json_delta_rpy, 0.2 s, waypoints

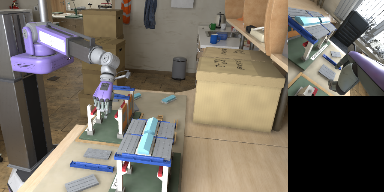R 639 -370 184, 0 2 -100, 11 -99 -2, 19, tips 15 21 122, 15 74 123, 6 36 87, -8 32 78, -18 32 71. Base. Camera 1066 -1262 673, -26 89 -38, 96 29 2

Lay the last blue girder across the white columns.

{"arm": {"position": {"x": 4.7, "y": -57.7, "z": -30.9}, "rotation": {"roll": -0.2, "pitch": -0.1, "yaw": 0.0}, "grip": 0.20, "thumb": {"thumb_x": 0.1, "thumb_y": -0.2, "thumb_z": 0.0}, "index": {"index_x": -0.1, "index_y": -0.1, "index_z": 0.0}, "middle": {"middle_x": 0.0, "middle_y": -0.3, "middle_z": 0.0}, "ring": {"ring_x": 0.0, "ring_y": -0.4, "ring_z": -1.2}, "little": {"little_x": 0.3, "little_y": 0.9, "little_z": -0.1}}}
